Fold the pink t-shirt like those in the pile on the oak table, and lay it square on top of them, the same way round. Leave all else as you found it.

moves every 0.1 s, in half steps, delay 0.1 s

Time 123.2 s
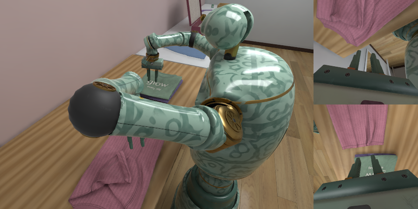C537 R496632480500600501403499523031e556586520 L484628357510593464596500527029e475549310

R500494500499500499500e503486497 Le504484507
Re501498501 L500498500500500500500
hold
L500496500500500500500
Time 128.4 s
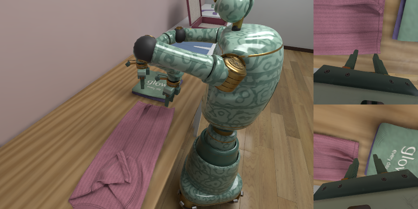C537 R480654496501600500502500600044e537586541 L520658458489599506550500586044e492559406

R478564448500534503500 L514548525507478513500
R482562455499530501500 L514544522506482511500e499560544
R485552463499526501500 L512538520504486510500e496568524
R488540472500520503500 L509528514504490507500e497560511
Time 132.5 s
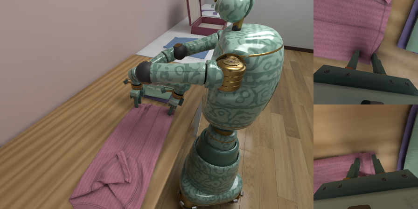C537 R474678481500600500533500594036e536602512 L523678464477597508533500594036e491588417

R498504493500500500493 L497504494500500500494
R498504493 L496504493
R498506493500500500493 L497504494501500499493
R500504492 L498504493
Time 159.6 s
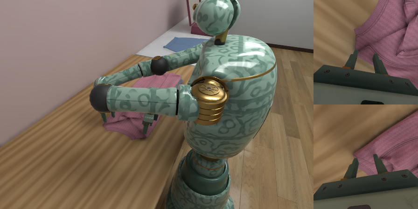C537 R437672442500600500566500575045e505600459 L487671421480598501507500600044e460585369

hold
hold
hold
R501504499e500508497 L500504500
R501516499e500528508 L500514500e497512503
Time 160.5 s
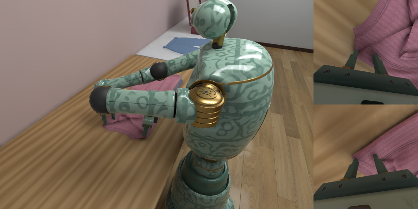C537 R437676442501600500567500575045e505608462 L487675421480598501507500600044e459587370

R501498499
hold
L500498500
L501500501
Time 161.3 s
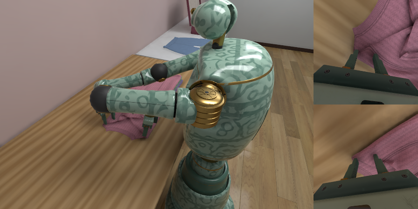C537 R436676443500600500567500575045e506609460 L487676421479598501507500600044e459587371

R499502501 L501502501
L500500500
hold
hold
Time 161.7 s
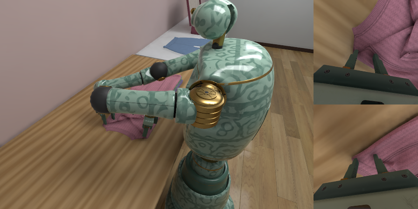C537 R436677443500600500567500575045e505607458 L487677421479598502507500600044e459588371

R501500501
hold
R501502499 L501500501
R501504499 L500502500
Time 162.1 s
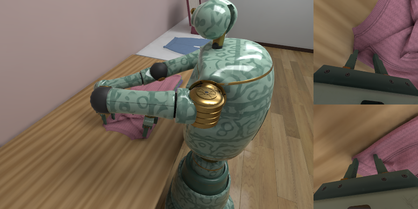C537 R436677443500600500567500575045e505607459 L487677421479598502507500600044e459588371

R500504500 L501504499
R500504500 L501504499
R500504500 L501504501
R501504501 L500504500
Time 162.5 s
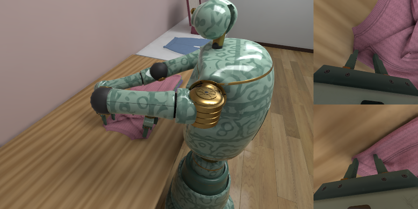C537 R436678443500600500566500575045e505607458 L487678421479598502507500600044e459588371

R500504500 L500506500
R500504500
R501504501500502500500
hold
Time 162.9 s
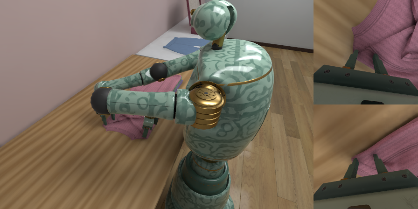C537 R436678443500600500567500575045e505607458 L487678421479598502507500600044e459589371

R501504501
hold
hold
R501506501500500500492 L500504500500500500492
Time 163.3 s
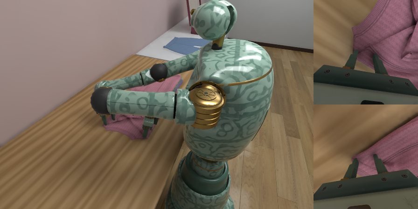C537 R436678443500600500567500574045e505609460 L487678421479598502507500600044e459589371

L501504501
R504504501500500500493 L501504504501500499490
R504504504 L500504506
R506506506499500499493 L500502506
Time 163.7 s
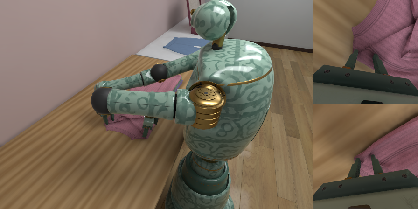C537 R436678443500600501567500574031e506610461 L487678421479598501507500600044e459589372

R507506507 L501504507
R506506506500500500493 L500504508500500500490
R506506506 L500502508500500500490
R506506506500500500493 L501504507500500500490
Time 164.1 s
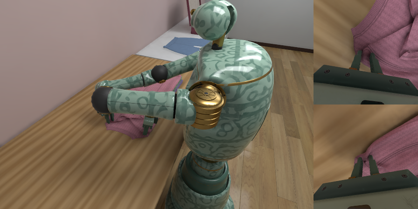C537 R437678444499600501567500574019e506613463 L487678423479598501507500600025e459589373

R507506507 L500504506501500501490
R507506507499500499495 L500504506501500501492
R506506506 L501504507
R506506506 L501504507
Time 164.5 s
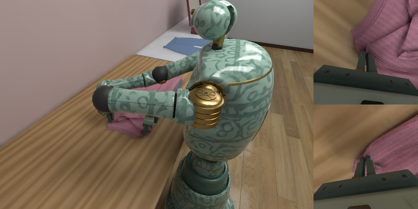C537 R438678445499600500567500575007e507616466 L487678424478598502507500600006e459589374

R506506506 L500504506
hold
hold
R503506503
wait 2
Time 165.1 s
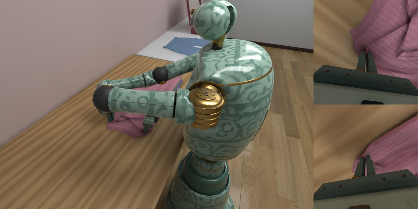C537 R438678446499600500567500575007e508617467 L487678425479598502507500600006e460589375

hold
hold
hold
hold
hold
hold
R503508503
hold
R503506503
hold
hold
hold
hold
hold
hold
hold
hold
hold
hold
R503508503
hold
R503506503
hold
L501506501
hold
L500504500
hold
hold
hold
hold
hold
hold
R503508503
hold
R503506503
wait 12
R504502504 L500498503
R503496506 L500492503500498497500
R503490506 L501488504500500497495
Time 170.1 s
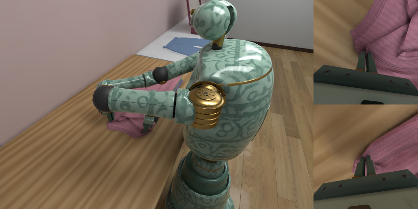C537 R439678446500600500567500574007e508618468 L487678425479598502507500600006e460589375

R503484503500500500495 L501484501
R504482501 L504482501500500500500
R501482501 L503482503
R501484501 L503484503
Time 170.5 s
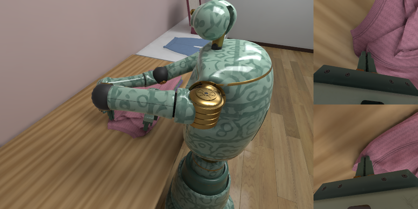C537 R439675447500600500567500574002e508618469 L488675425480598502507500600003e459587374

R503486503 L501486501
R501492501
hold
hold
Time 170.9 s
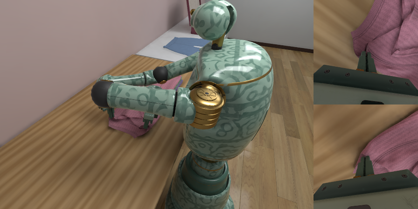C537 R439673447500600500567500574002e508618470 L488672426480598502507500600003e460584375

hold
hold
R503492500 L501490501
R503482500499498499500 L503482503497502500500
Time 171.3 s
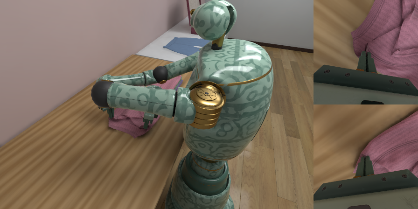C537 R439672447500600500567500574002e508618470 L488672426480598502507500600003e460584375

R503474503497498500500 L503474506496502501500
R501470504497496500500 L503470506496502501500
R503470506497496500500 L503470506496502501500
R503470506497496500500 L504470507496504501500
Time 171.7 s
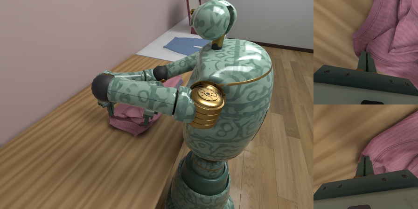C537 R439667448500600498565502576002e508618472 L488666427479598500508502600003e460580376

R504470507496496501500 L503470508496504501500
R504468507494496503500 L504470510496504501500
R506470508 L504468510494504503500
R506470511496496501500 L504470510494504503500
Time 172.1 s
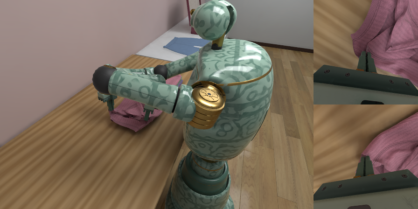C537 R440660449498600495563505578002e508618475 L489660429478597497511505599003e461574379

R506470511494496503500 L506470511496504501500
R506472511496496501500 L506470511496504501500
R504476510496496501500 L506476508496502501500
R504480507 L504482507496502501500
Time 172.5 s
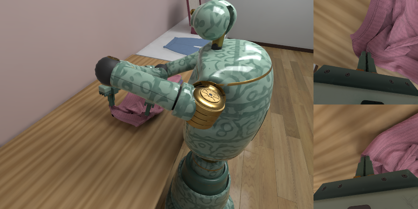C537 R441654452497600492560509579002e509619479 L490653431476597494514509599003e464568383

L504490504
hold
hold
R500498500
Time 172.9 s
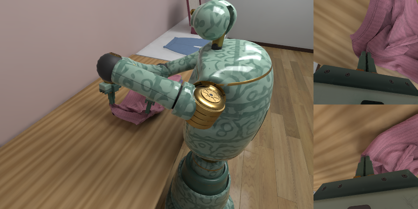C537 R441652453497600491560509580002e509619480 L490652432476597493515511598003e465566384

hold
hold
L500500497
hold
hold
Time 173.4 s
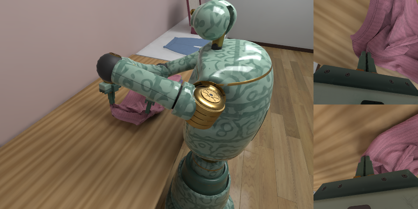C537 R441652453497600491560509580002e509618480 L490652432476597493514511598003e465566384

hold
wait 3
R501506496 L500506497501498499500
R499514493503502500500 L499514493
R497524489504504499500 L496522490504498499500
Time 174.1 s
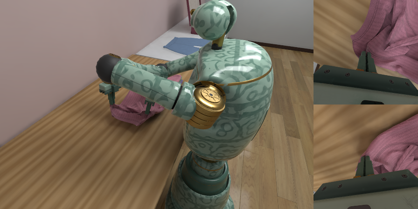C537 R441653452497600491560509579002e509619480 L490653431477597493514510599003e464566384

R494528486504504499500 L496526487506496500500e487530482
R494530486504504499500 L494530486506496500500e486532478
R496528487506504500500 L496530487507496499500
R496530487506504500500 L497530489
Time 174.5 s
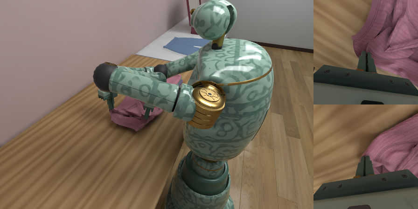C537 R440660450498600495563505578002e508618476 L489659429477597497511506599003e462572380

R496530487504504499500 L498530487504496499500
R494530489503504500500 L497532486504496499500
R493530487503504500500 L498532484504498499500
R494532489503504500500 L501532487504498499500
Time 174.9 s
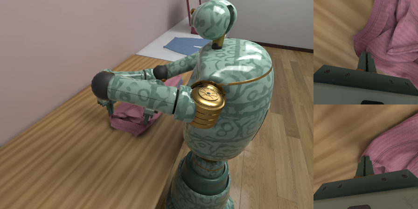C537 R439667447499600498565502576002e508617472 L488666426478598499509503600003e460578377

R496530490503504500500 L501530490504496499500
R497530497503502500500 L501532493
R499528499 L501532496
R500524500 L500526500
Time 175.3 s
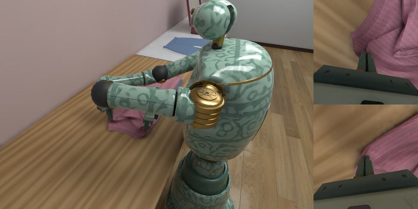C537 R438674445500600500566500575002e507615467 L488674424479598501507501600003e460584374

R500516500 L501520501
R501508499
R501502499 L501502499
hold
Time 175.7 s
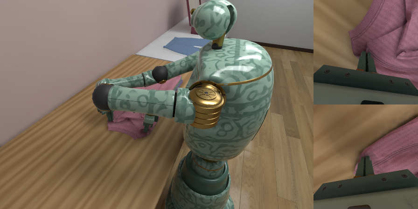C537 R438677445500600500566500575002e507615466 L488677424479598501507500600003e460588375

hold
R499500496500502500510 L501500496500500500510
R496500493500502500528 L500500492500500500526
R491500489 L500498486
R491498489501500499516e488460466 L500498483503500500517
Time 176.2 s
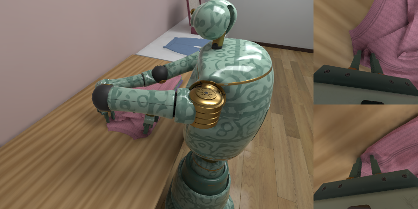C537 R437677445500600500567500574030e507614464 L488677423479598501507500600029e460588374

R494496492 L498498482
R497498497500500500500 L500500483
L498500490
L501500496
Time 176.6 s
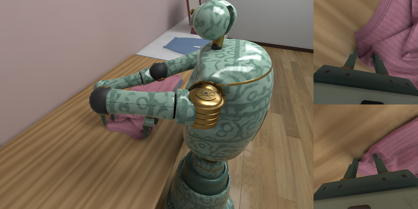C537 R436677443500600500567499574046e505608459 L488677420479598502507499600046e459588370

hold
hold
R501488499 L501488501
R504478501500500500505e502520535 L501478501497500500505
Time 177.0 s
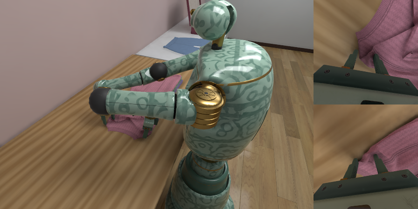C537 R436677443500600500567500574046e505608459 L488677419479598502507499600046e459588369

R507480501500496500500e503522537 L499480504497502500500
R513488501500490500503e503520528 L497486509500508500503
R514494497501480499500e504514516 L493492516504516499500
R516500498506472497500 L490498521506522500500
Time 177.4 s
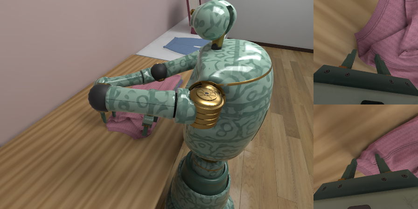C537 R437673443500600501563500578055e506612466 L487673420480598503511500599054e459585370

R511506500506476497500 L492506517504520499500
R506510500501484499500 L497512509503514497500
R503516500 L500518503
R503520500 L501520501
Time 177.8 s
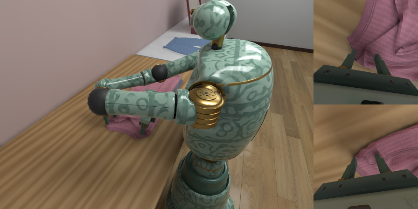C537 R439675443501600503550497587055e506614466 L485675423482598508524497597054e458587368

R501512499 L503512500
L501504499
R500498500
hold
hold
